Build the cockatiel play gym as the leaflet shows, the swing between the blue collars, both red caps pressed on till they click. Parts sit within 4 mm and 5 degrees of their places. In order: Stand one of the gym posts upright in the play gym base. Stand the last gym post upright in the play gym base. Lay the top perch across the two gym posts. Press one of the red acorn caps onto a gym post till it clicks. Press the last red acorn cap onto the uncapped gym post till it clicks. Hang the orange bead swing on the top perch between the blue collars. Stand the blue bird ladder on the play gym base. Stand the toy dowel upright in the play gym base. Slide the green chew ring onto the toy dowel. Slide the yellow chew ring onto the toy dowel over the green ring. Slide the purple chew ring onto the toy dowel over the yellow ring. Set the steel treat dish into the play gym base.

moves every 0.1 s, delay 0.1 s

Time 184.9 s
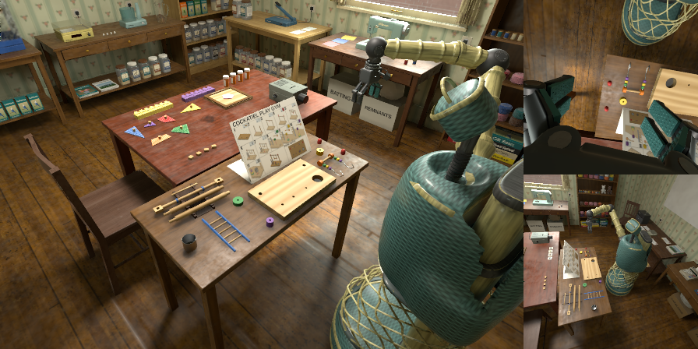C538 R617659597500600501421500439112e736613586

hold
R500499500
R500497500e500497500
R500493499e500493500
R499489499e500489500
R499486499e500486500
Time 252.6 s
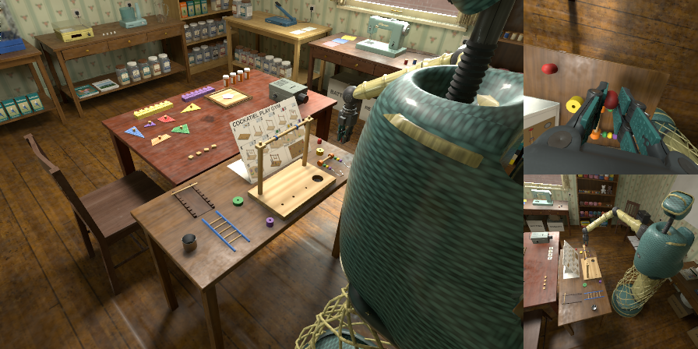C538 R602712603499600499563500423020e681593537

R467454482499498499500
R467454482499498499500
R468452483500498498500
R472451484e497491501
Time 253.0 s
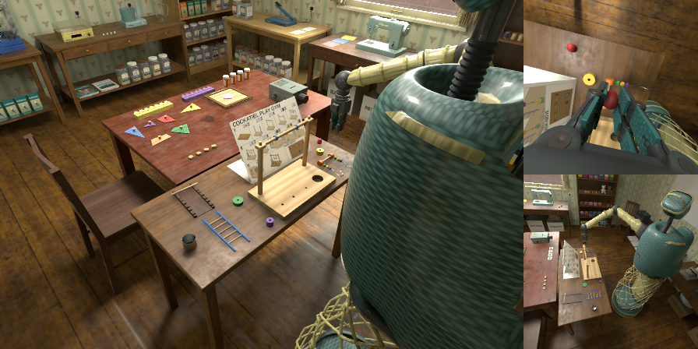C538 R589693596500600498565499424020e681588537

R475450486500499498500e499493500
R476451485500499499500
R473452483500498499500
R470458480500498500500
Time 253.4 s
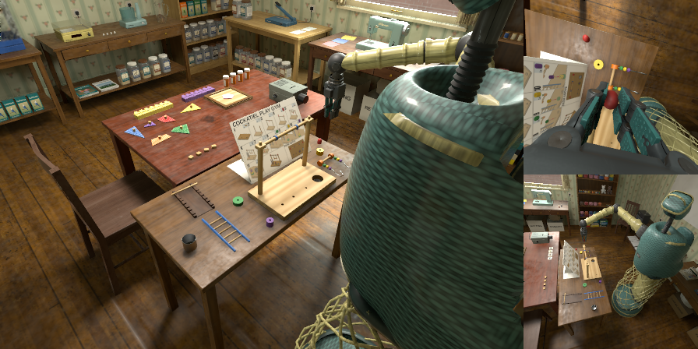C538 R578671590502600500567499426020e680583537

R468464477500498500500
R466471474500498501500
R463477473e480490508
R464486474499498502500
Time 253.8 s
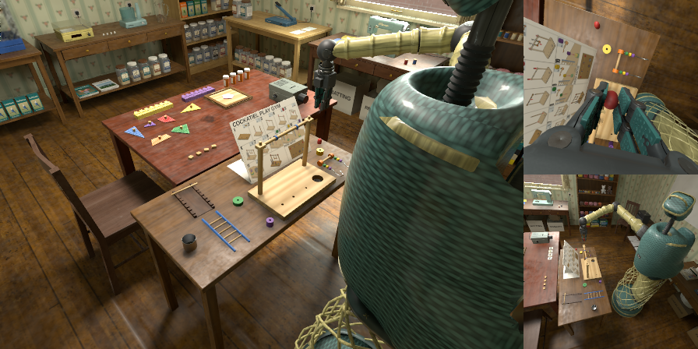C538 R563656579502600501569500428020e675577539

R467494475
R476502482
R487508490
R495509496500499501500
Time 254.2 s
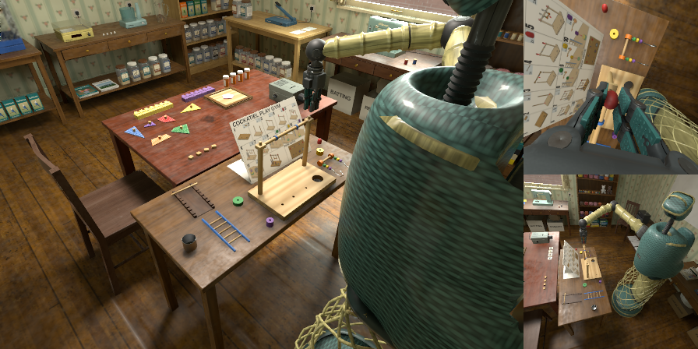C538 R552655571501600500570500429020e666573542

R499506499
R500503500
R500501499
hold
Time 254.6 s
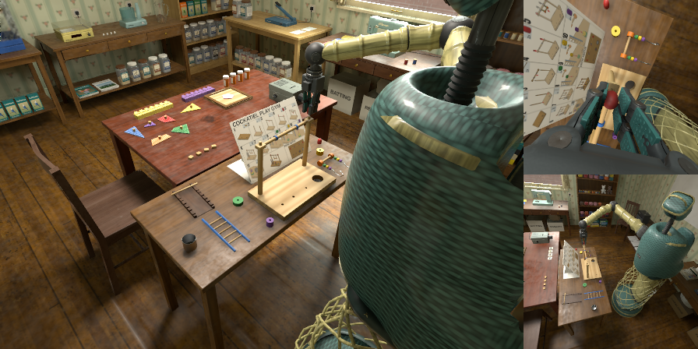C538 R551657570500600500571500429020e665574543

R500499499
hold
R501500500
hold
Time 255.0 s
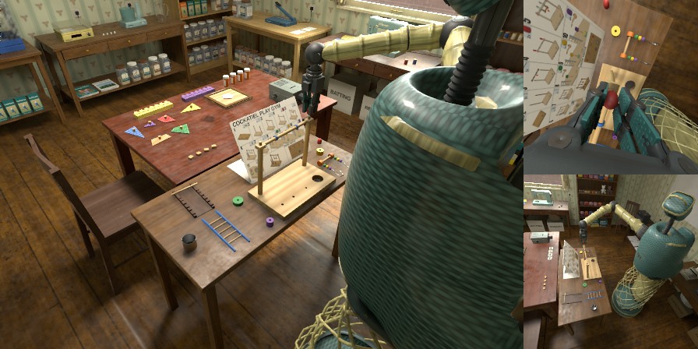C538 R551657570500600500571500429020e665574543

hold
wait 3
R499499499
hold
R499499499
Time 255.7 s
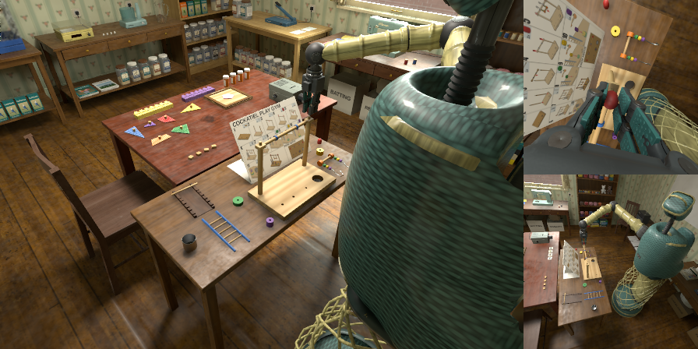C538 R551657570500600500571500429020e665574543

hold
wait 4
R499504500
R500508500
R500509500
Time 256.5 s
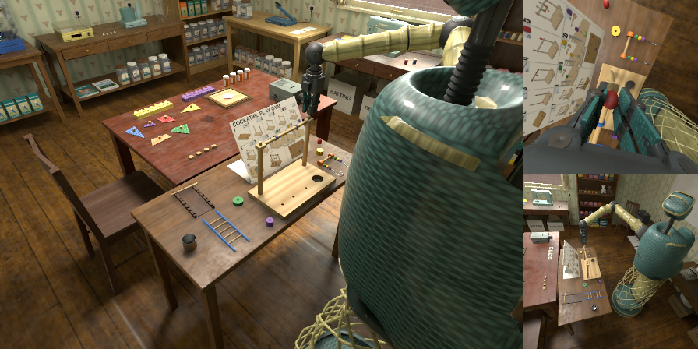C538 R551658570500600500571500429020e665574543

R500508499
R499508499
R499510499e500505501
R500509499e500507501
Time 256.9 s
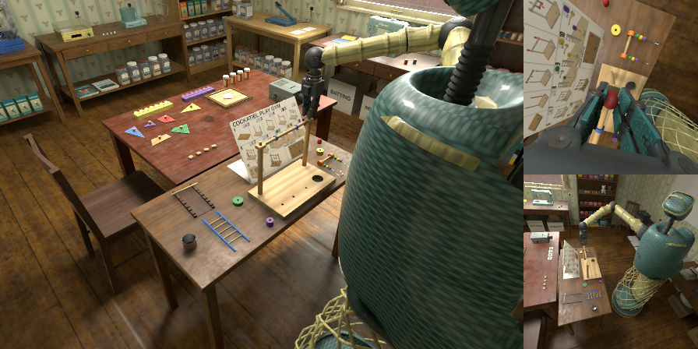C538 R551662570500600500571500429020e664575543

R500508500
R500505500
R500504499
R500500500
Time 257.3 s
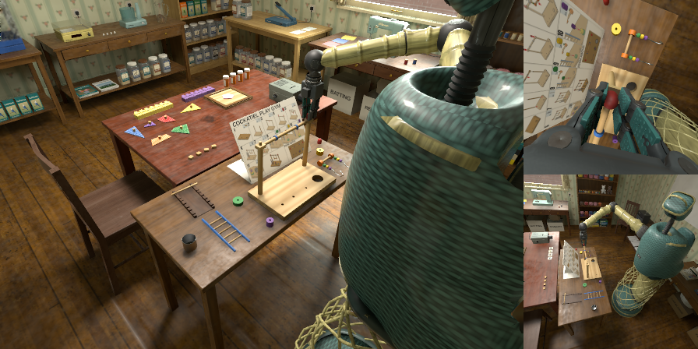C538 R551664570499600500571501429020e664576544

R500496500
R500495500
R500494499500500500500
hold
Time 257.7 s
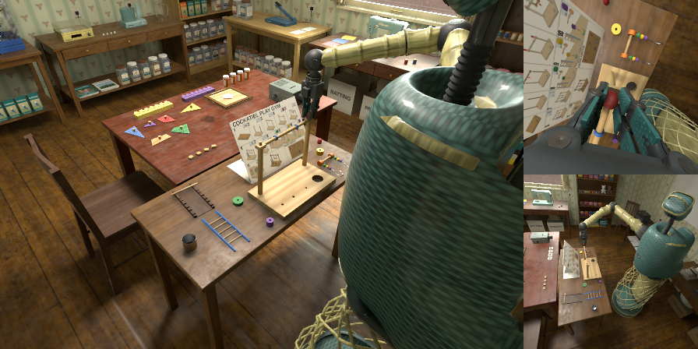C538 R551663570499600500571500429020e665576543

hold
hold
hold
R499502499
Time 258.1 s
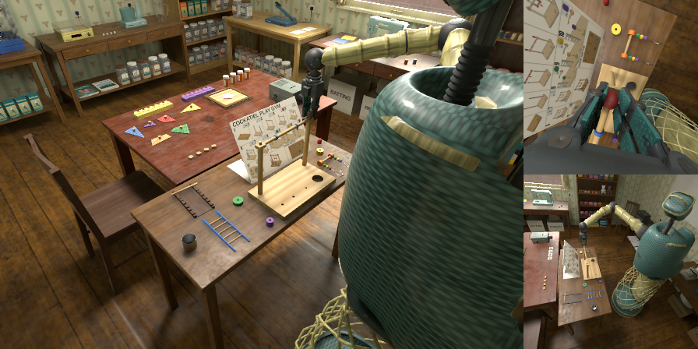C538 R551663570499600500571500429020e665576543

R499504499500500500518
R500503499
hold
R500500499
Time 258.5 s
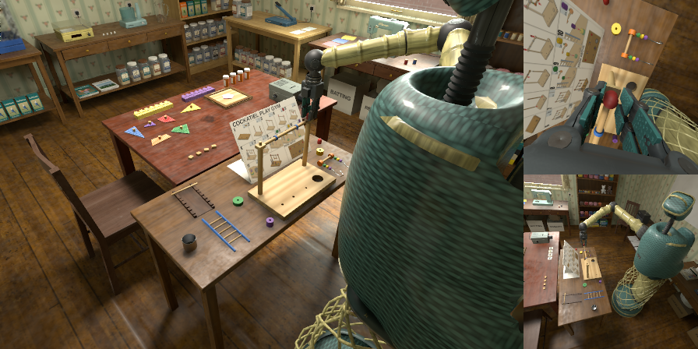C538 R551664570499600500571500429036e664576543

hold
hold
R500487500
R501476503500501500500
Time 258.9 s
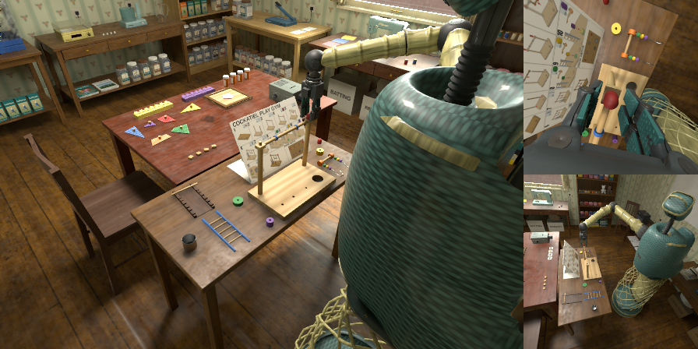C538 R551664570499600500571500429038e664576543

R509476519500502500500
R517485535501503500500e511502496
R522499545501504501500e510507497
R522513546501504501503e505507499
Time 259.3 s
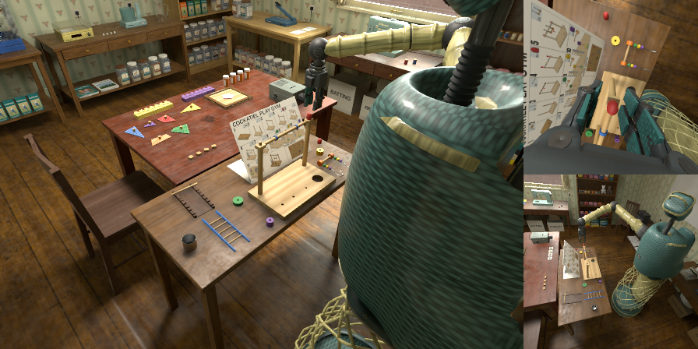C538 R556655581499600501568501427038e668575542

R522525543501503500500e500507501
R521532538501502499504e496509503
R518539533501501498500e492513505
R516542531501501498500
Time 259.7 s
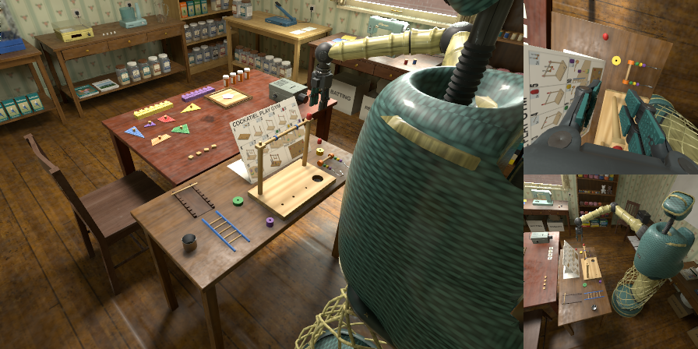C538 R565667599499600500565501424043e668578542

R514544531501501498500
R513544531501500498500
R512543532
R512543533500501499500e478519508
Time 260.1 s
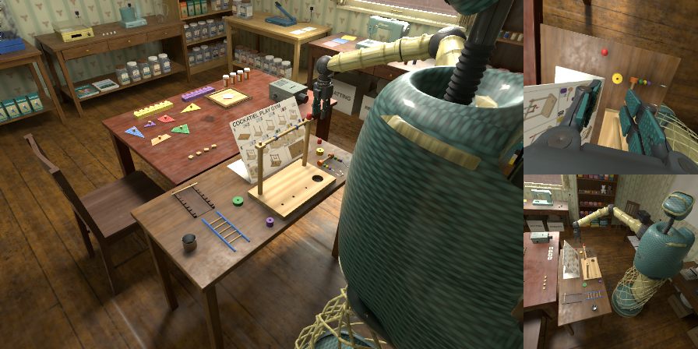C538 R572685613502600500565499424043e661583545

R511543531
R510546529501501501500
R509546525501502502500
R508545520501502502500
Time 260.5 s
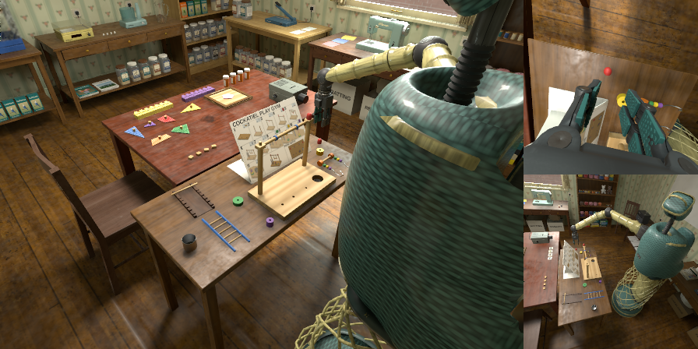C538 R577705627502600499563498423043e651591549

R504538512502502501500e486523502
R502529505
R500518501
R499509500501500501500
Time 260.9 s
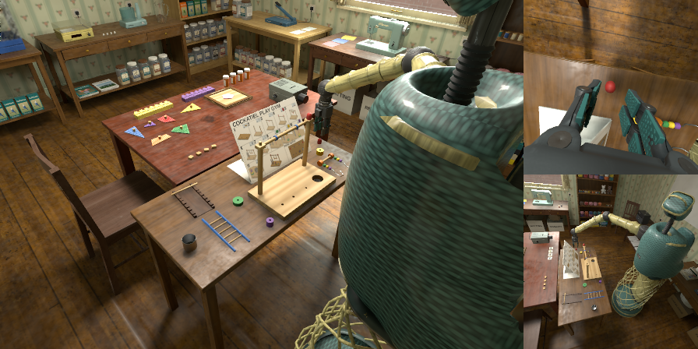C538 R579720632501600500561499421043e644601550

R499503499
R499501498
hold
hold
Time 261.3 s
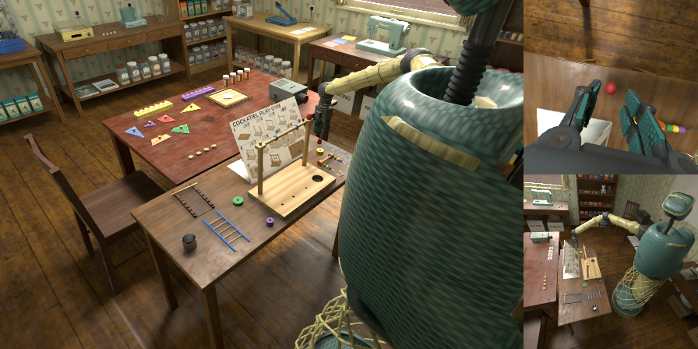C538 R579721632500600500561501421043e643602550

hold
R500510499
R500520499499500500500
R499525499
R499524500
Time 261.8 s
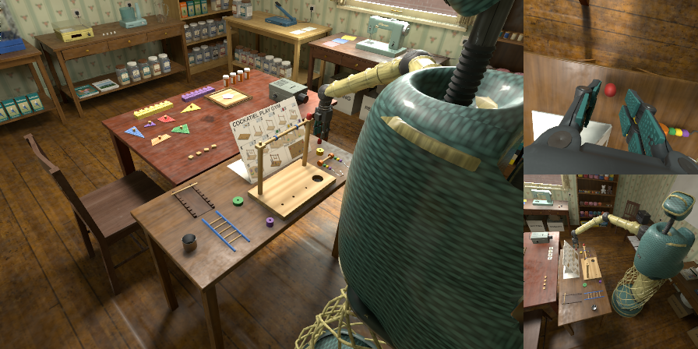C538 R579726631500600500561500421043e641604550

R500518500
R500511499
R500505499
R500503499
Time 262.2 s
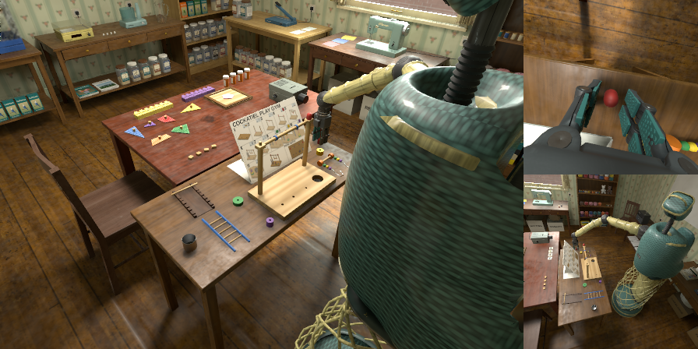C538 R579734632500600499561500421043e637609551

hold
hold
hold
hold
hold
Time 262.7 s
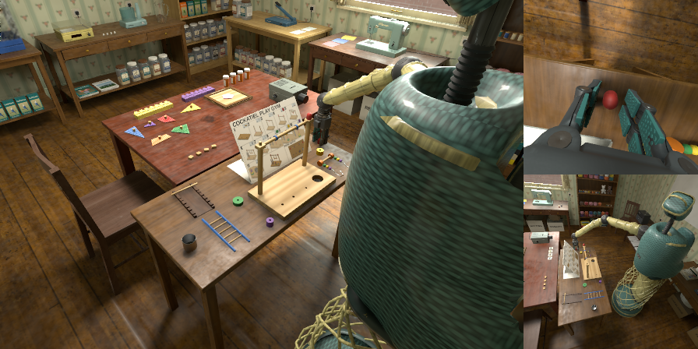C538 R579735631500600499561500421043e636610551

R499499500500500500460
R499499500500500500460
R500499499500500500460
R500499499501500499471
hold
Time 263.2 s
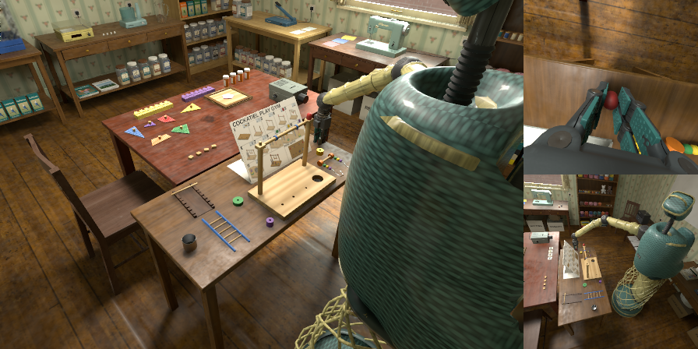C538 R579735632500600499561500421020e636610551

R499499499500500500500
hold
hold
R500487499500501500500e507495500
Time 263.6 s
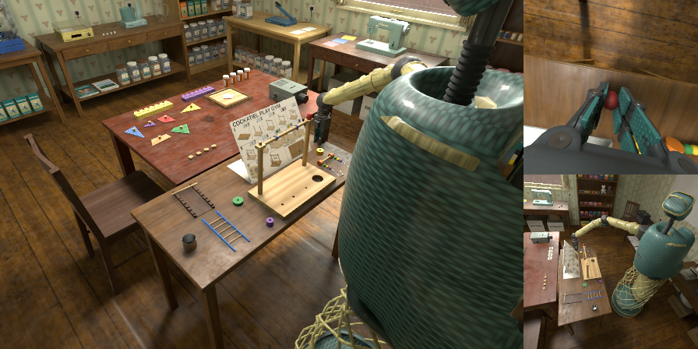C538 R579735632500600500562500421020e636610551

R498473497499503499500e511487500
R494459492498506498500
R489454484497509497500
R483454477497512496500
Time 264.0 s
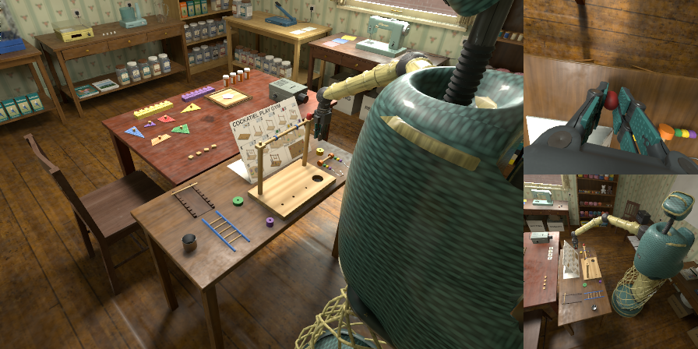C538 R578726630501600499558498418019e640604551

R478458470497513495500e505474500
R475462467497513495500e503478499
R473465465498514496500e500479500
R471469464498516497500e498482500
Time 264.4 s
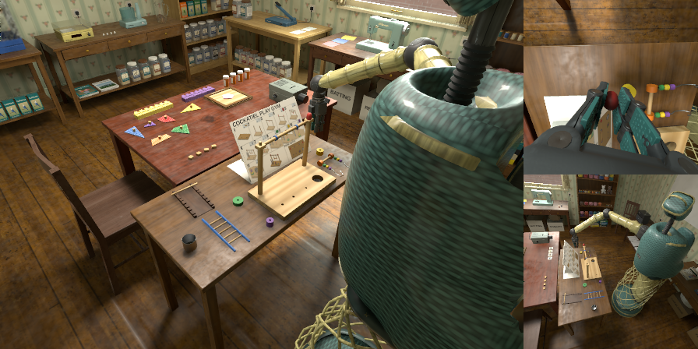C538 R569707619506600495541493409019e644592550

R470471464499517497500e496483500
R468472463500517498500e495483500
R467472462501517498500e494484500
R467474462501517499500
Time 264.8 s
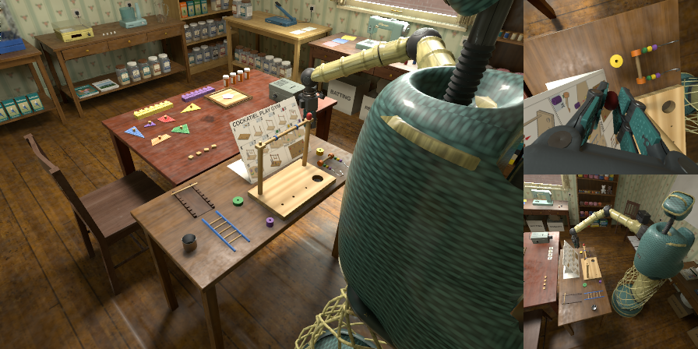C538 R557694604508599494518492402019e643584550

R466473463501517500500
R466473463502516501500
R466472463503516502500e494484499
R469472463503516502500e494486499
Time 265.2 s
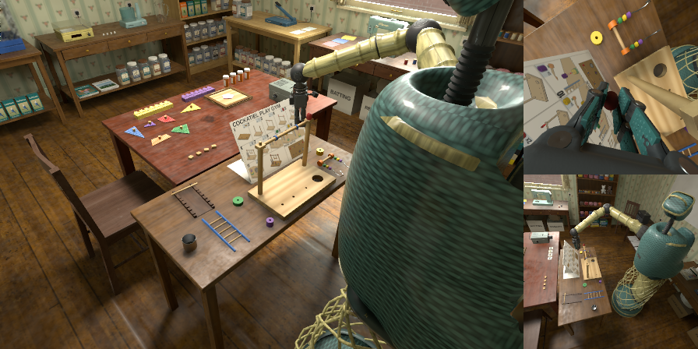C538 R542683588507600495493495400019e640576550

R469471463502516502500e492486499
R471471462502515502500e489485499
R472471461502515502500e490482498
R473474459502515502500e488482498
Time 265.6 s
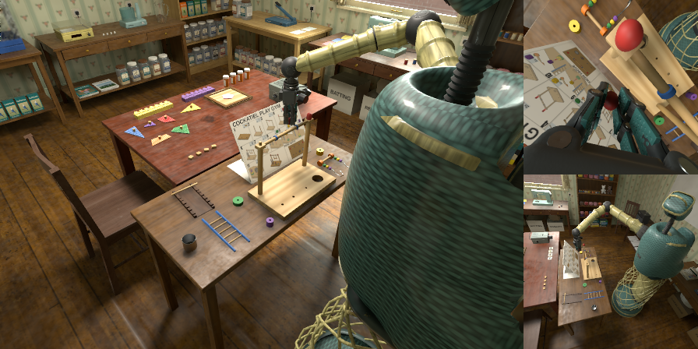C538 R529671572503600499470500405019e637569549

R473475457502514502500e485483498
R474478457501513502500e483484498
R473481456500513502500e480485498
R473483454500512501500e477486498
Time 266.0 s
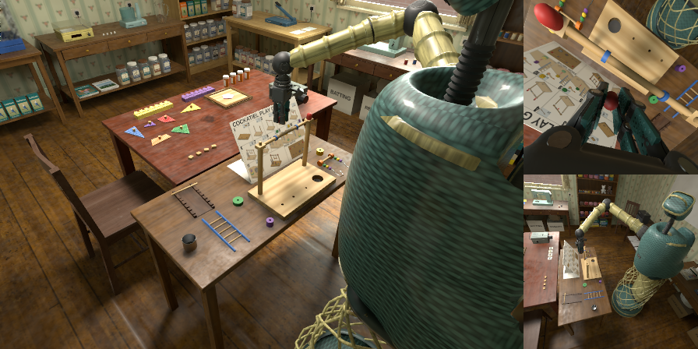C538 R518660554500600502450502413019e631562548

R474486453499511500500
R474489451499510500500
R474492452499509500500e467488496
R475496455499507500500e467491496
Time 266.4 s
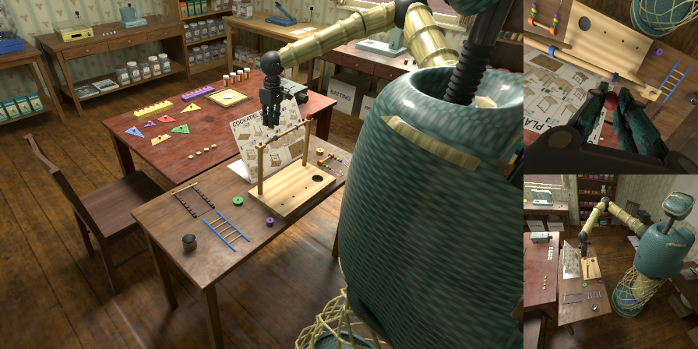C538 R507654534499600502436501423019e619555547

R479500462499506500500e469495496
R486505475499504500500
R494510488499502500500
R498509496
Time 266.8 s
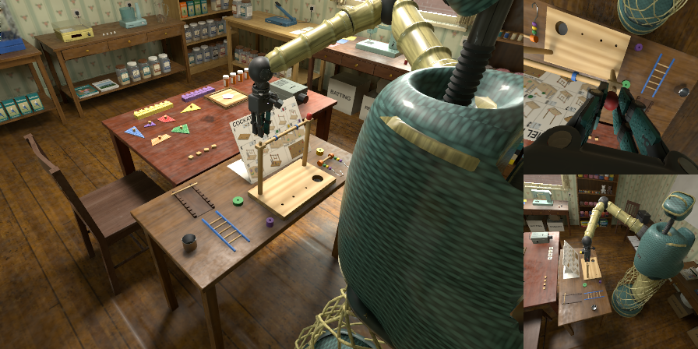C538 R498654518500600502429501429019e606552545

R499506499
R499503500
hold
hold
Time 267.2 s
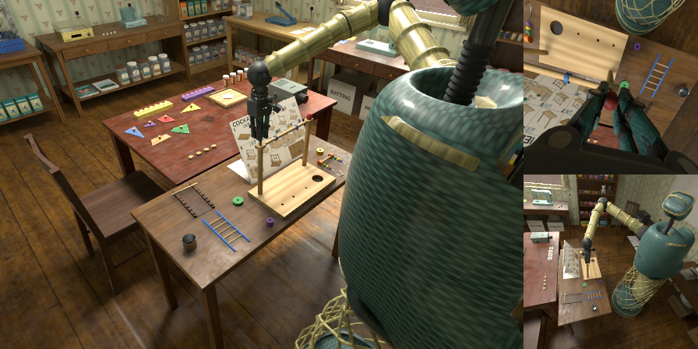C538 R497657517500600501429500430019e604553545

R501500500
hold
hold
hold
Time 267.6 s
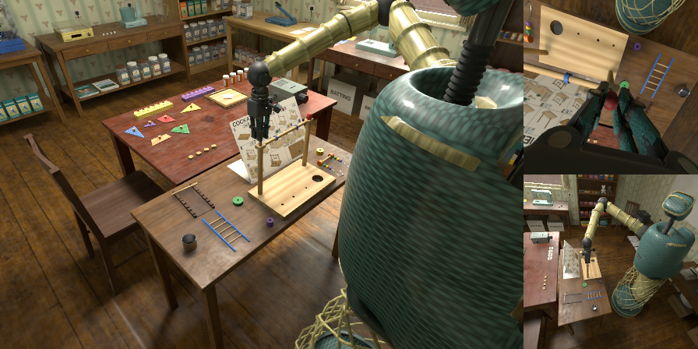C538 R497657517500600501429500430019e604553546

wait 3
R501502500
R502504500
R501505500
R500506500
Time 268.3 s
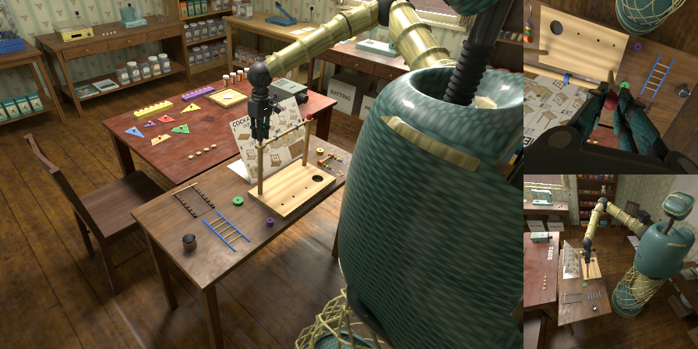C538 R498658517500600501429501430019e604553546

R500506500
R500506500e498505501
R500508499e499506502
R500511499e498507502
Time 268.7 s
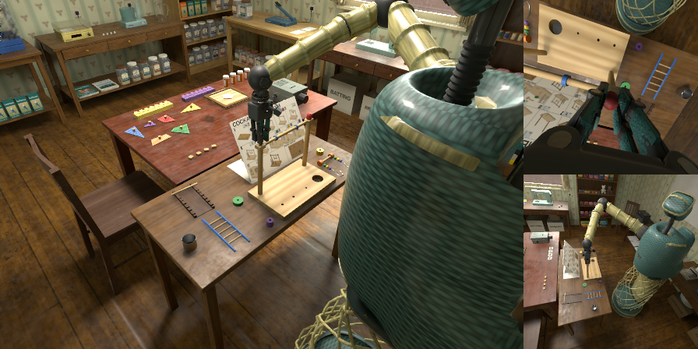C538 R498661518500600501429501430019e604555546

R500510499
R499508500
R500504500
hold
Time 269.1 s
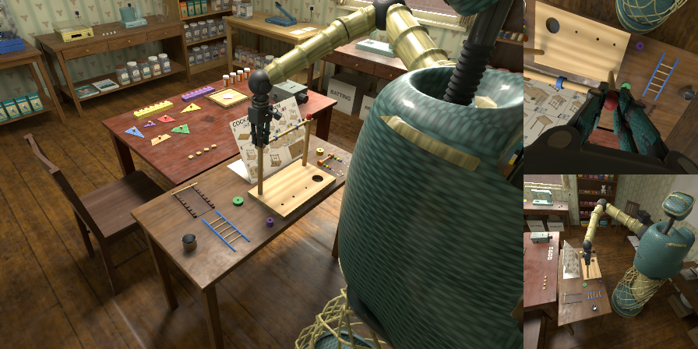C538 R498664518500600501429501430019e603557546

R500500500
R500496500
R500494499
R500494499
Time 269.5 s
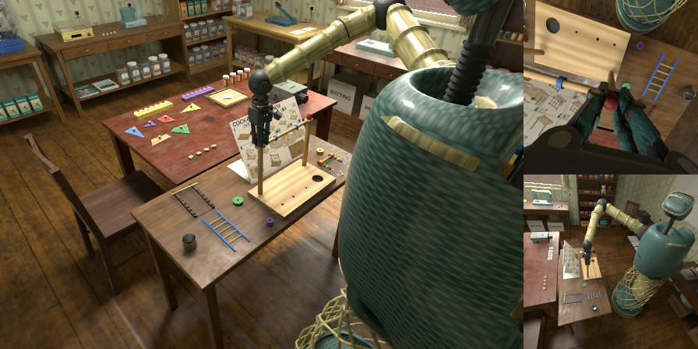C538 R498664518500600501429500430019e603556546

hold
hold
hold
hold
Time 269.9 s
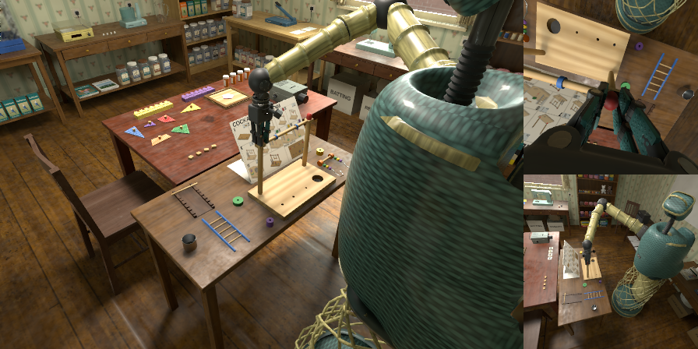C538 R498663518500600501429500430019e603555546

hold
R500502499
R500505499501500499519
hold
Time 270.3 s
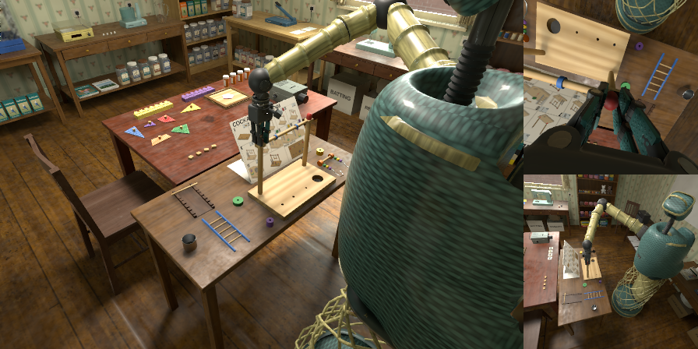C538 R498663518500600501429500430019e603556546

R500501500500500500500
hold
R500500499
hold
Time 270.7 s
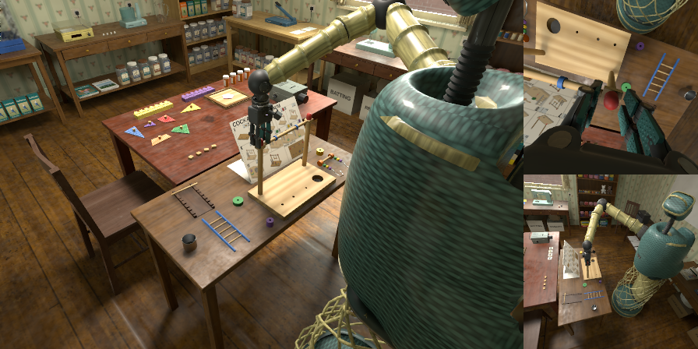C538 R498664518500600501429501430039e603556546

hold
hold
hold
hold
hold
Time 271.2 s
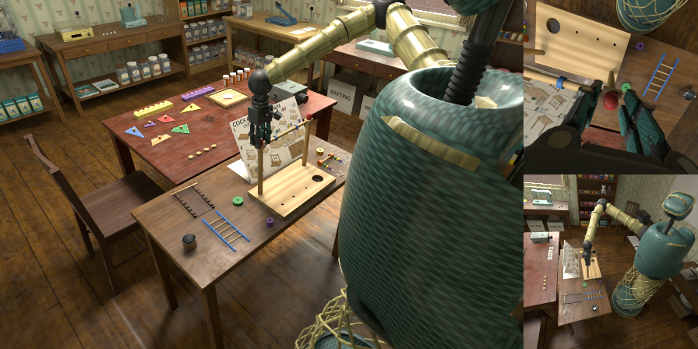C538 R498664517500600501429501430039e602556546

R500488500e505498500
R503477501500499500500e511493499
R518473506501494502500e530491500
R535478511501489503500e550495502
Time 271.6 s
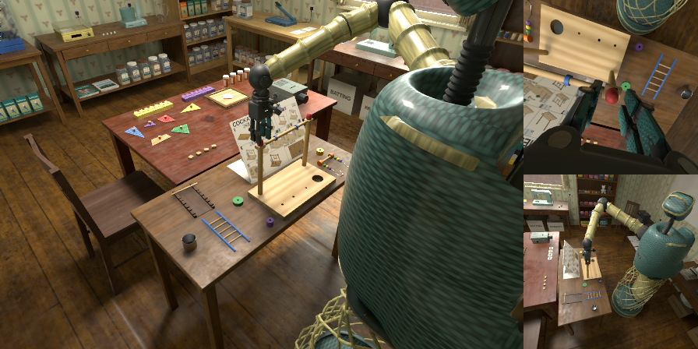C538 R499658518500600501430501428039e605554546

R546485516501485503500e561502502
R548493520502484503497e563507500
R546501521502483503500e563514499
R545507522502482502495e561519497
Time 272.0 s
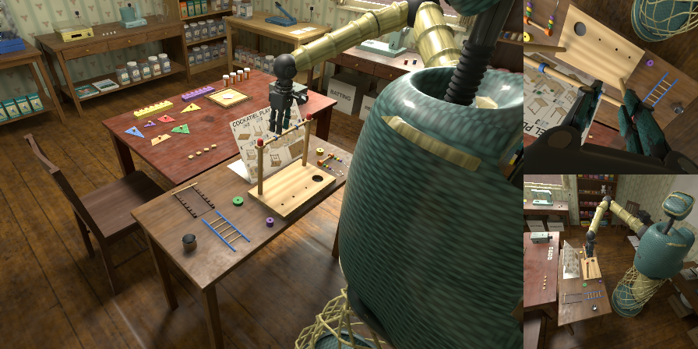C538 R518653526494600503448499415036e629555546

R544514523502482502500e555522495
R543518525503482501500e552523493
R541522525502482501500e547525492
R539525525502483500497e543525491
